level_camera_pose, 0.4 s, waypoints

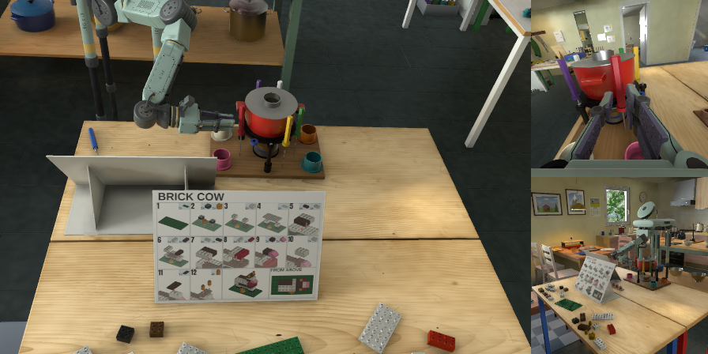R -28 965 1180, 98 13 15, 13 13 -98, 21. Base. Camera 1139, 7 71 70, 100 -9 0
R493741545598513515513513402021 B500500500

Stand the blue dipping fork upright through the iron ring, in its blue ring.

R477739546594532513490562422021
